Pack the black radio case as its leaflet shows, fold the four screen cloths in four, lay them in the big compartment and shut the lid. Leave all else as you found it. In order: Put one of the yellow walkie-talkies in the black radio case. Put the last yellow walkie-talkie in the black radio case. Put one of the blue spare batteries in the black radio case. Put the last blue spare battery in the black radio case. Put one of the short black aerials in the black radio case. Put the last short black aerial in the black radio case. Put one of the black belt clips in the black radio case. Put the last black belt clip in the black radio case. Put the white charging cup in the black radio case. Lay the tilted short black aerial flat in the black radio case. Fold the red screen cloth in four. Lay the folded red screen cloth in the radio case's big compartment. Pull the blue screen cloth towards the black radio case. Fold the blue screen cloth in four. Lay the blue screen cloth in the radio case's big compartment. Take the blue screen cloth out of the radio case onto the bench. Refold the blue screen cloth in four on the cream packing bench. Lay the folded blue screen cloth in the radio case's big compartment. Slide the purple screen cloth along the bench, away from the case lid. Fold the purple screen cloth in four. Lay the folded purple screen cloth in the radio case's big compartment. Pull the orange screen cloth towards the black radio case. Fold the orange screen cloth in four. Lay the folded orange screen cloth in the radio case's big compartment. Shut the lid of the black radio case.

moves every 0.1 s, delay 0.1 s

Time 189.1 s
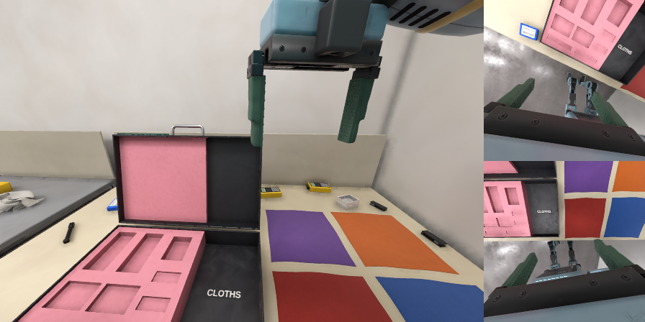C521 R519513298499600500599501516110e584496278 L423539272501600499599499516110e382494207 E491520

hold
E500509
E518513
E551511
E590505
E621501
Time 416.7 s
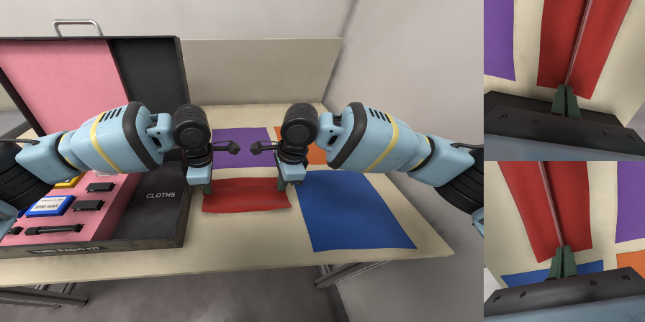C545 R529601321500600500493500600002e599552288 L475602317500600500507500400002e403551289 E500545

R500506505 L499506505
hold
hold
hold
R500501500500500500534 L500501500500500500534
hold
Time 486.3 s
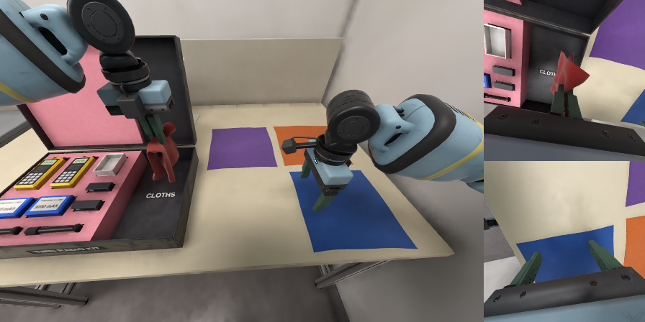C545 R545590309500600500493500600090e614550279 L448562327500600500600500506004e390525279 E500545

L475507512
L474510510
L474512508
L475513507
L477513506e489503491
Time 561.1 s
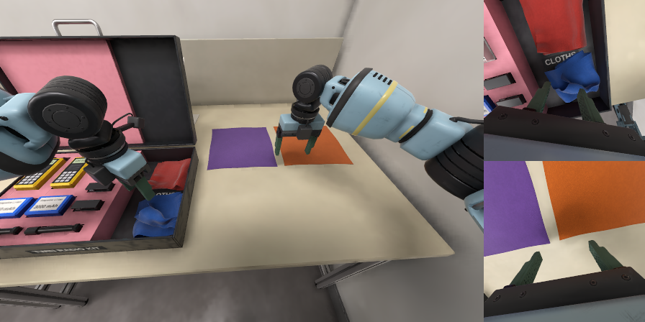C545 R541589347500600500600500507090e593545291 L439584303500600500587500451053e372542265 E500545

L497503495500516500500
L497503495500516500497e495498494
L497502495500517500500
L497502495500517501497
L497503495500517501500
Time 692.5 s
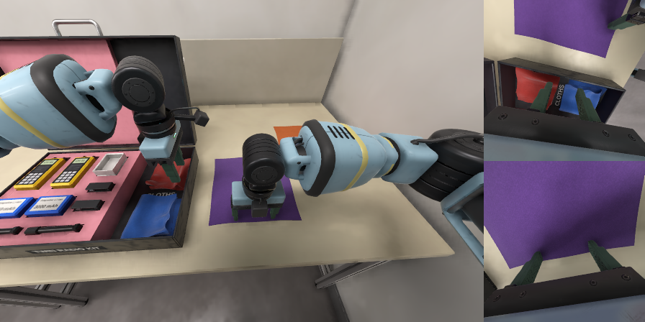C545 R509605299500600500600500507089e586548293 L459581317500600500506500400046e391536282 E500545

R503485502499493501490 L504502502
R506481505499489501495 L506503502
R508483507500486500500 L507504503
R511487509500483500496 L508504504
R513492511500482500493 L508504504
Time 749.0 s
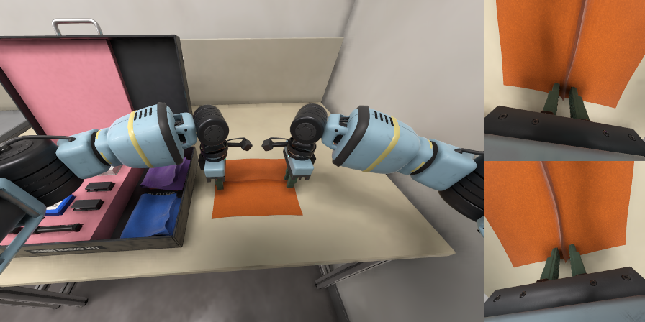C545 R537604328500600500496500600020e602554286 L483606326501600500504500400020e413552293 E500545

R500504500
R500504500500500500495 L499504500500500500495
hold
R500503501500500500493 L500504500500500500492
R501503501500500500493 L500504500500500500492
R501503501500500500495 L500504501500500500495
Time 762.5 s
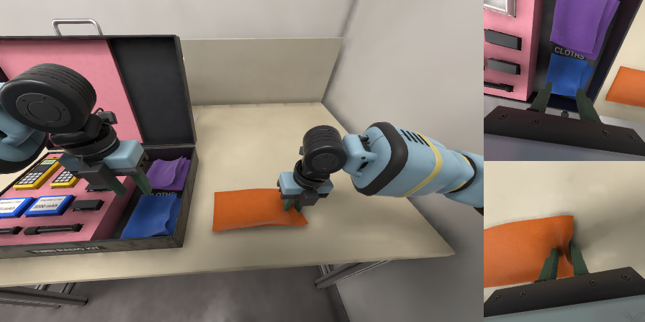C545 R535604306496600500600504508024e611553281 L440579300500600500600500507046e372540266 E500545

hold
hold
hold
R501503500499500500494
hold
hold
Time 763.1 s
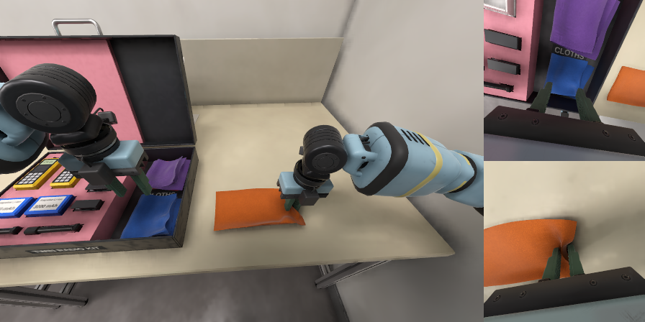C545 R535604306495600499600505508015e611553281 L440579300500600500600500507046e372540266 E500545

R501503499500500499500
R501503499500500499495
hold
R501503500500500500497
hold
R501503500500500499497
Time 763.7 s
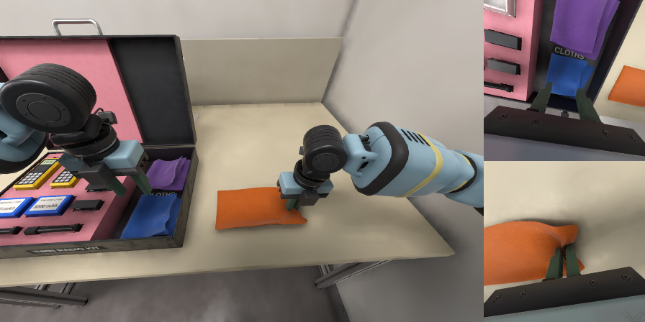C545 R535604306495600500600505508008e611553281 L440579300500600500600500507046e372540266 E500545

hold
R501503500500500499497
hold
hold
R500503500500500500504
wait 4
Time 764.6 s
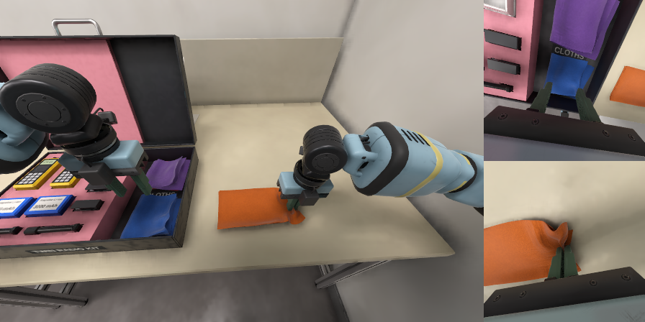C545 R535604306495600500600505508003e611553281 L440579300500600500600500507046e372540266 E500545

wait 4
R499498500
R498496500
R497492500
R496488499
R494487499
R493487500499500499500
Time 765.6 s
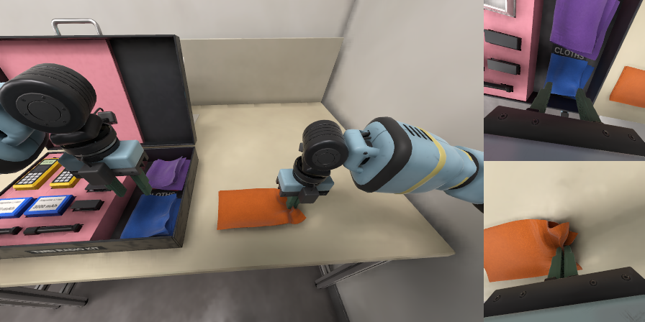C545 R533600306496600500600504508003e609551282 L440579300500600500600500507046e372540266 E500545

R491487500499500498500
R490488500500500498500
R490490499500500498500
R492491499500500498500
R494493500
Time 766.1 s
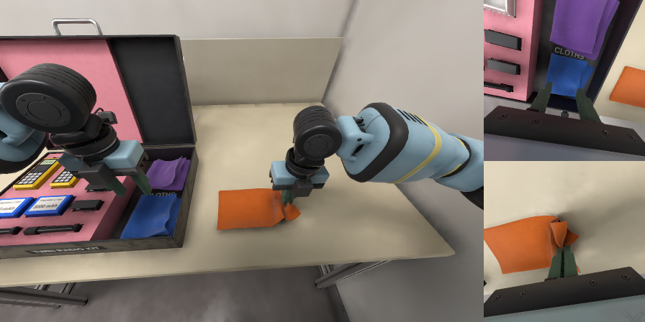C545 R529594305499600499600501508003e603548286 L440579300500600500600500507046e372540266 E500545

R495495500500500499500
hold
hold
R500500500
hold
hold
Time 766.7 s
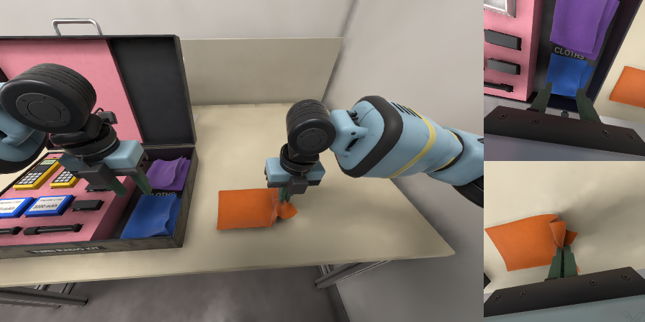C545 R527592305500600499600500508003e602547287 L440579300500600500600500507046e372540266 E500545

R496497500
R493495500500499499500
R489492500501499498500
R486490500501500497500
R483489499
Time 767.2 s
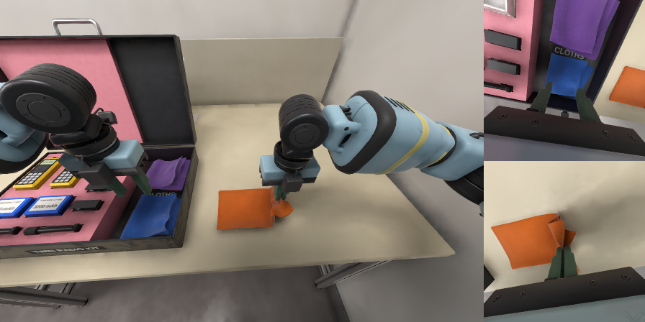C545 R522589305503600500600497509003e596545290 L440579300500600500600500507046e372540266 E500545

R483489499500500497500
R482491500500500497500
R481494499500500497500e478488507
R480498499500500497500e478484506
R480501499501500497500e478484505
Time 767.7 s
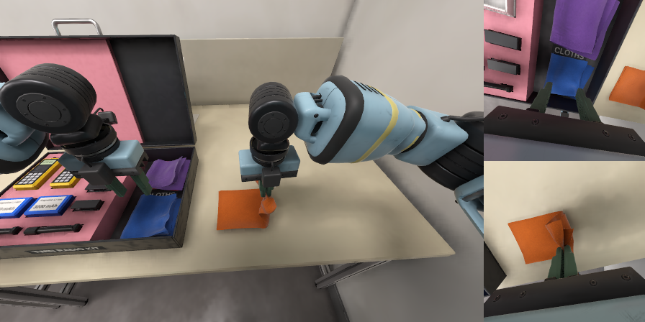C545 R512585305508600500599492508003e584539294 L440579300500600500600500507046e372540266 E500545

R481505499501500497500e476492505
R482508499500500497500e478497504
R483510499500500497500e477504504
R483511499e480505503
R484514499500500498500
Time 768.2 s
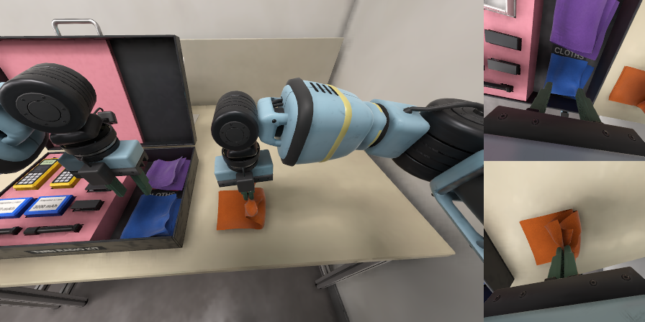C545 R503589304514599501599486508003e572538296 L440579300500600500600500507046e372540266 E500545

R485514500500500497500
R486516499
R486515499501500498500
R487514499501500498500
R489512499500499498500
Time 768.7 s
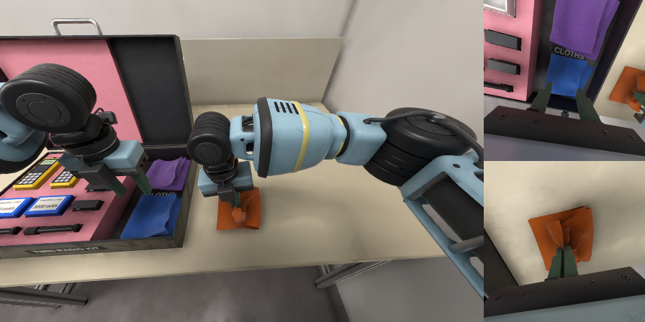C545 R495597304518598502598482508003e562542297 L440579300500600500600500507046e372540266 E500545

R492510499
R494508500500500499500
hold
hold
hold
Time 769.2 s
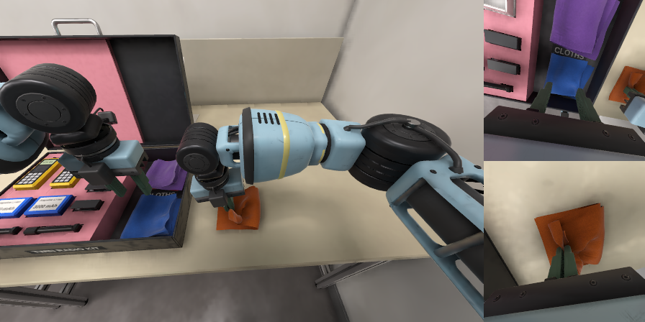C545 R492600304520598501598480508003e559543297 L440579300500600500600500507046e372540266 E500545

R498499500500501503515
R496498500500502507533
R496496499500501510500
R497492499499501511515
R498488499499501509500
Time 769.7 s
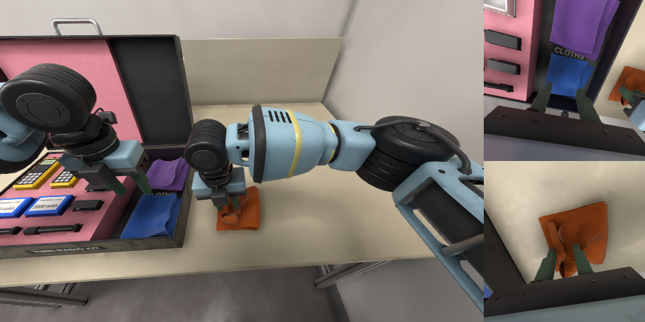C545 R491598303507600501600493507034e564545297 L440579300500600500600500507046e372540266 E500545

R500486499499500506500
R501486499500500505500e509492500
R502486500500500505495
R506489499
R509493499500500502496
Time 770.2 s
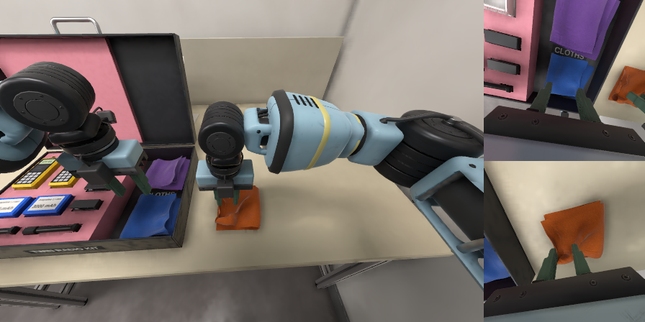C545 R492591303497600500600502507029e570541296 L440578300500600500600500507046e372540266 E500545

R512498498
R514500498500500500495
R515500498
R514500498499500500496
R513500498
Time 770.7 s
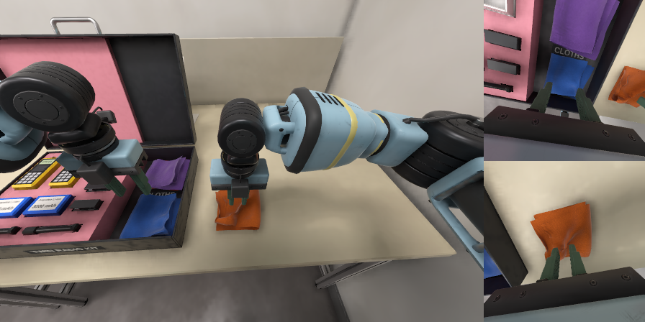C545 R499590302496600500600504507016e578542295 L440578300500600500600500507046e372540266 E500545

R512500498500500500500
R510500498
R507500499
R503500500
hold
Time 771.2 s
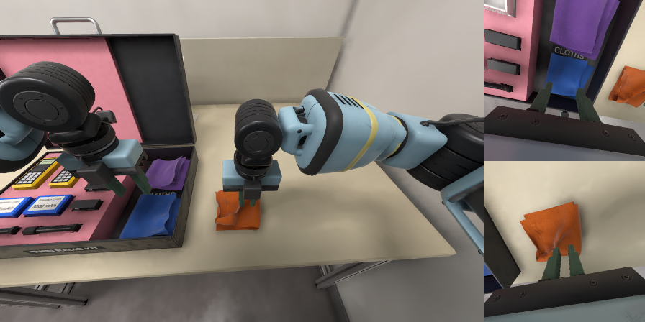C545 R503590301496600500600504507016e582542294 L440578300500600500600500507046e372540266 E500545

hold
hold
R506501501500500500503
R513501503500500499511
R520501506
R524501507500500499509
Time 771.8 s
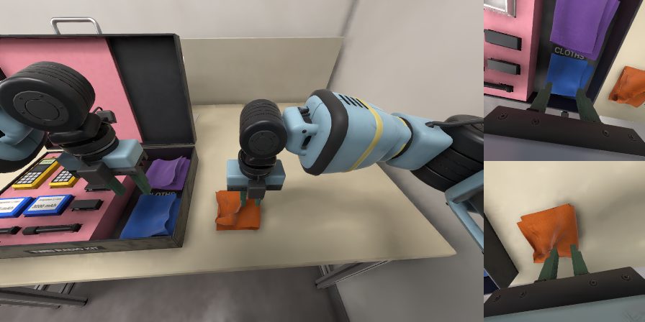C545 R507590302497600500600503507027e587543293 L440578300500600500600500507046e372540266 E500545

R528501507500500498500e523497492
R529501507500500498507e523496491
R526501507
R523502506500500499503
R518501505
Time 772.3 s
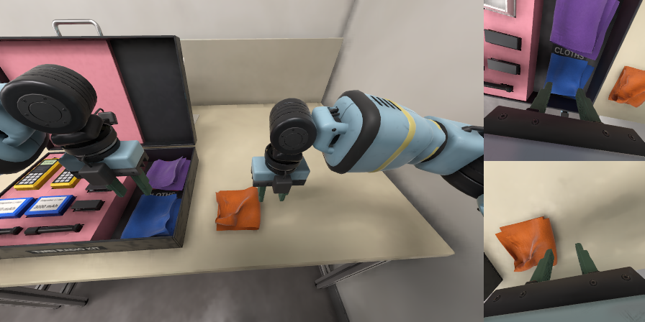C545 R521592306499600500600501506046e598543289 L440579300500600500600500507046e372540266 E500545

R513500504500500499500
R507500502 L500500500
hold
hold
hold
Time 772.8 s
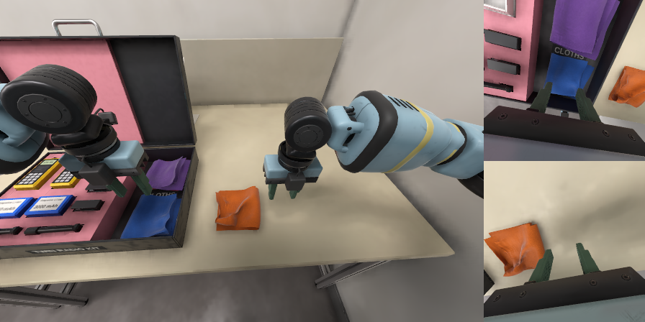C545 R526592307500600500600500507046e601543288 L440579300500600500600500507046e372540266 E500545

R496501499500502500496
R491501498500505500500
R487502497500508501494
R484503497500511501500
R482503497500512501494
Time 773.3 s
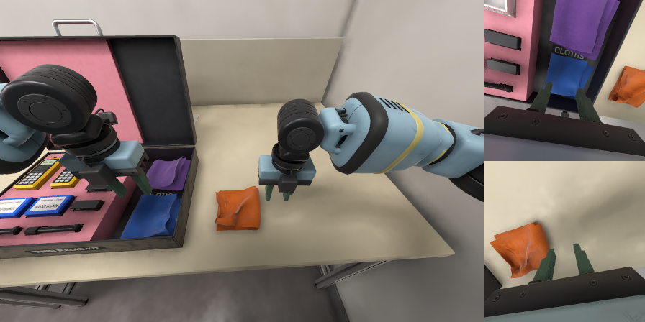C545 R521593306499600500600501495036e597544289 L440579300500600500600500507046e372540266 E500545

R482503496500512501500
R481503496500512502494
R481504496500512502500e487499505
R482506496500509501494
R484508497500505500500
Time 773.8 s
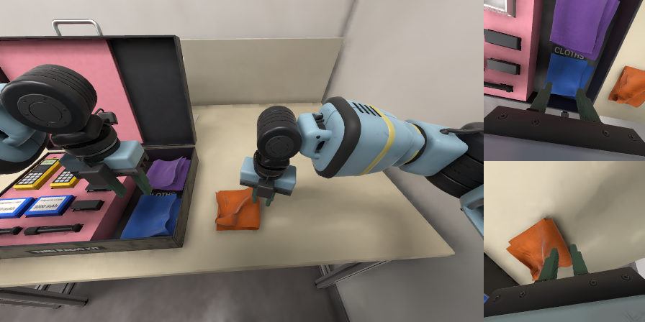C545 R511595304497600501597503474018e589544293 L440579300500600500600500507046e372540266 E500545

R488511498500502500494
R491511498
R495510498
R498508499
hold
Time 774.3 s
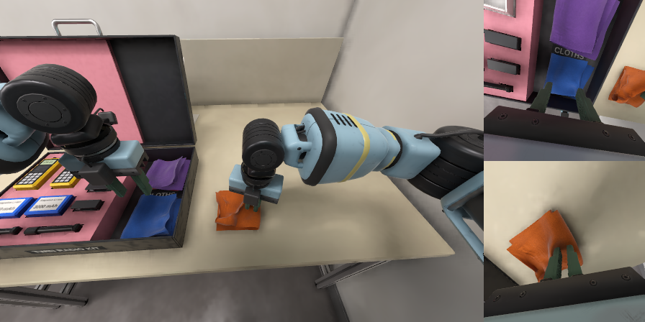C545 R507600303497600501596503472012e585547294 L440579300500600500600500507046e372540266 E500545

hold
R500500501
hold
R500500500
hold
R500501500
hold
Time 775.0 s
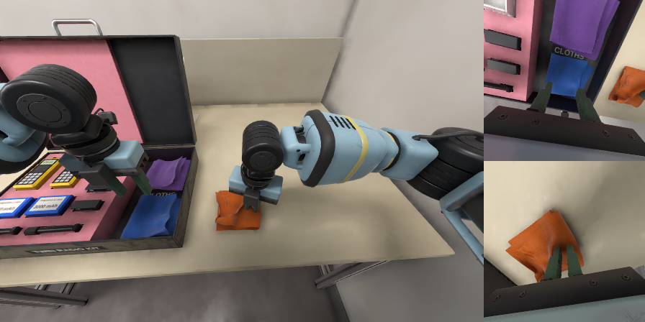C545 R507600303497600501596503473012e585548294 L440579300500600500600500507046e372540266 E500545

R500502500
hold
R500502500
R500502500
hold
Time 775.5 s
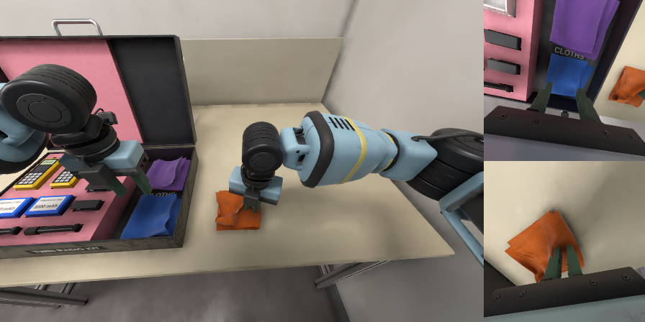C545 R507601303497600501596503473012e585548294 L440579300500600500600500507046e372540266 E500545

R499501500500500500509
R498502500
R496502501500500500514
R495501502
R495501502500500500509
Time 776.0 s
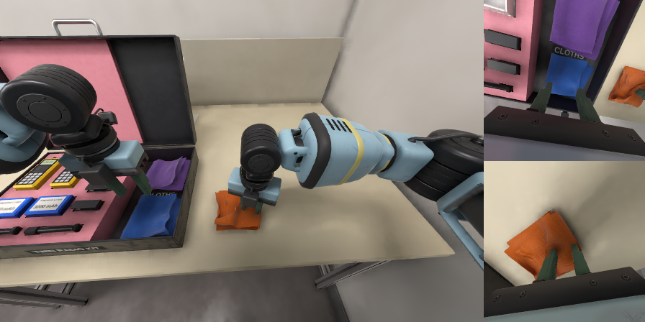C545 R506602304497600501596503472030e584549294 L440579300500600500600500507046e372540266 E500545

R495502501
R495502501500500501509
R495501502
R495501502500500500509
R494502501
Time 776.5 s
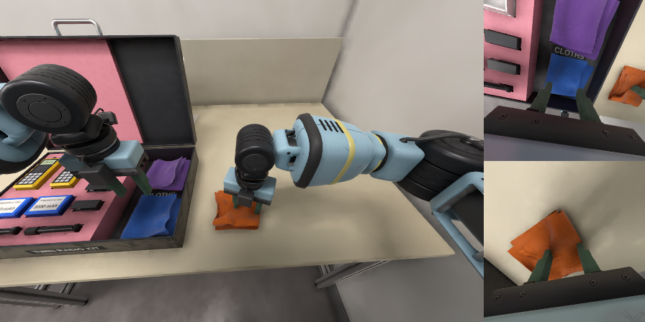C545 R503603305497600501596503472055e581549294 L440579300500600500600500507046e372540266 E500545

R494502501500500500509
R495502502
R496501502500500500509
R495501501
R495501501500500500509
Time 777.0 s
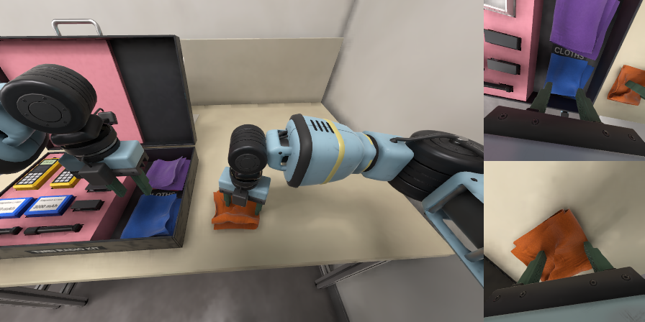C545 R500604305497600501596503472075e578550295 L440579300500600500600500507046e372540266 E500545

R495501501
R495501501500500500509
R495501502
R495501502501500500509
R495501502
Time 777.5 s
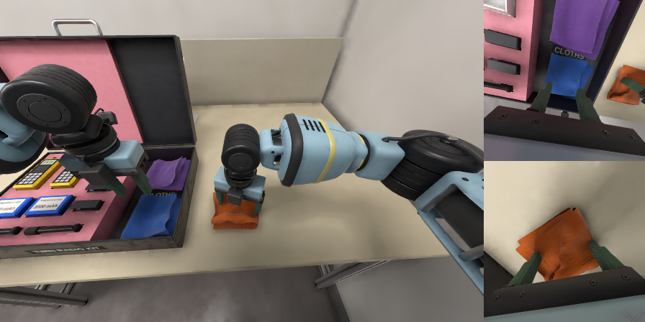C545 R497604306497600501596503472100e575550296 L440579300500600500600500507046e372540266 E500545

R495501501
hold
R499501500500500501500
hold
hold
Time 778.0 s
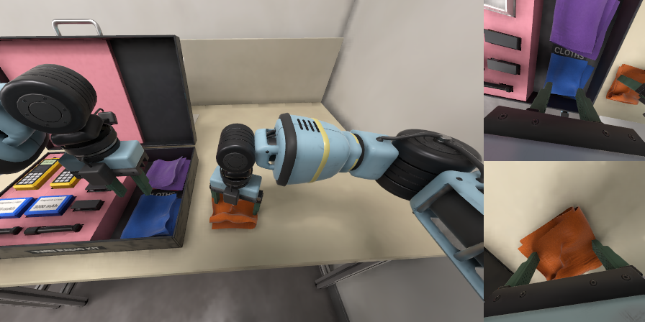C545 R496604307497600501596503472102e574550296 L440579300500600500600500507046e372540266 E500545

R500495500500500500495
R501488501500500501500
R503482501
R507479501500499500494
R514481501500497500500
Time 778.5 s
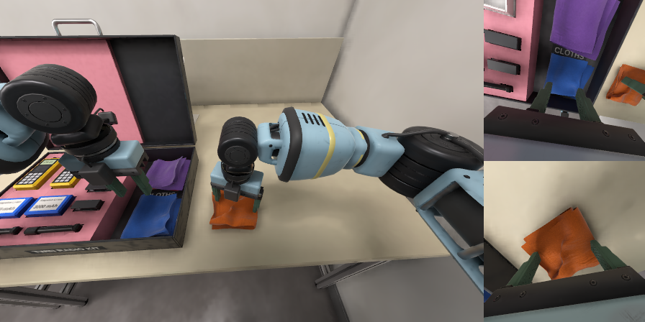C545 R497598307497600501596504473091e576547296 L440579300500600500600500507046e372540266 E500545

R522487502500494500494
R527492503500492499500
R529494504500492498494
R529495504500492498500
R529495504500492499494e525495492
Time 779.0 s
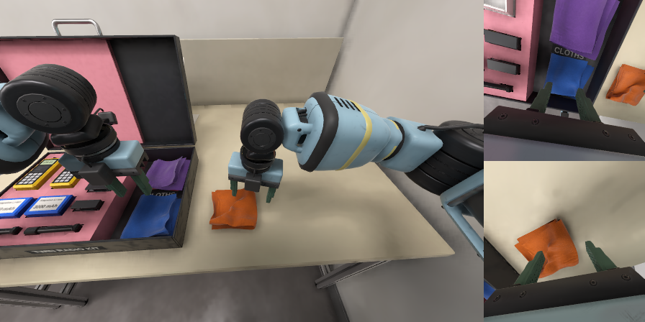C545 R510592308498600501599502485079e588545293 L440579300500600500600500507046e372540266 E500545

R527495503499492499500e523494492
R524496503499493499494
R519497502500495499500
R513498501500497499494
R507499501500498499500
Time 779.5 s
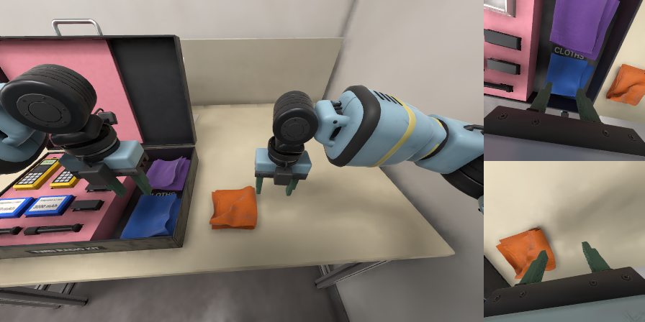C545 R522590310499600500600501497061e598543289 L440579300500600500600500507046e372540266 E500545

hold
hold
hold
R505499504 L509497501
R511497509 L518494502
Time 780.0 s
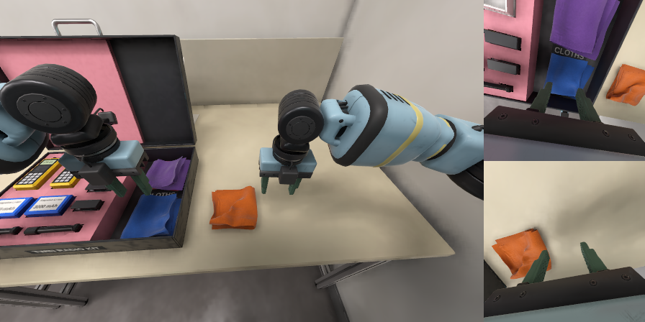C545 R524590310500600500600500498061e599543289 L441579301500600500600500507046e374540267 E500545

R517496513 L527491502
R521496516 L534491503
R523496518 L538495504500501501500
R523497520 L540501504500502501500
R521498523 L541506504500502501500e536496525
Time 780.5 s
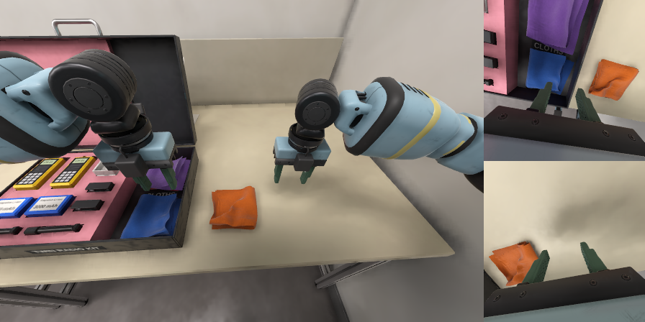C545 R535587319499600500600501498061e604542286 L459576302499600500600501506046e388538280 E500545

R518499525 L541508504500502502500
R516501526 L541509504500502502500
R515502527 L541510503500502502500
R514502528 L540512503
R513503529e493497504 L539513504500501501500
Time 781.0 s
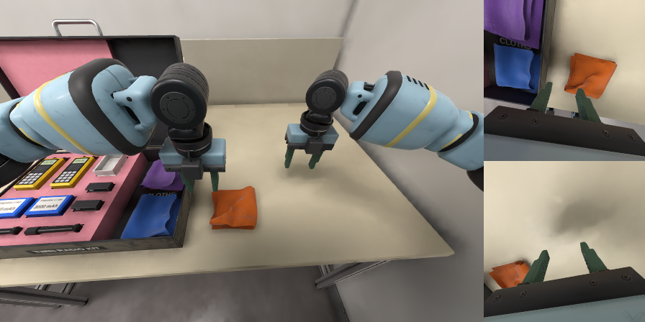C545 R544588334499600499600501498061e604543286 L482581304495600500600505502046e409538291 E500545

R513503529 L538516503
R513502528 L538519503500501500500
R512502526 L535519502e531505506
R511502523 L530517502e526505504
R508502518 L523513502
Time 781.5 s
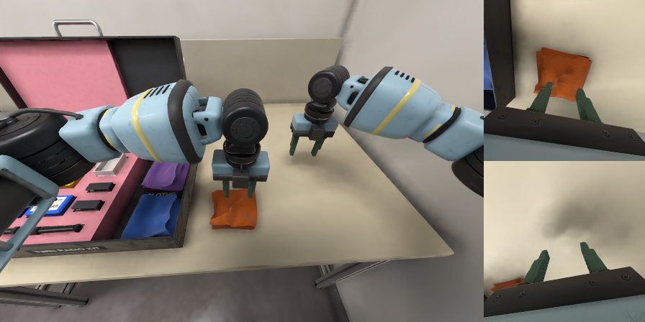C545 R550589348499600499600501498061e599542288 L501591306494600500600506501046e428541296 E500545

R506502513 L516510501
R503500507 L509504501
hold
hold
hold
R500500500500500499500 L500505500
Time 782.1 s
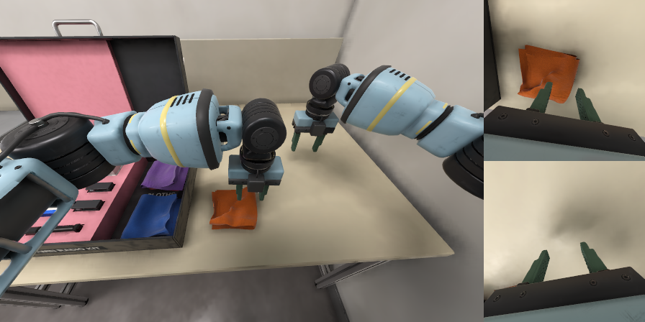C545 R552589352499600500600501498061e598542289 L505593306494600500600506501046e432543296 E500545

L500512500
L500519499
L500522499
L500518500
L500513500
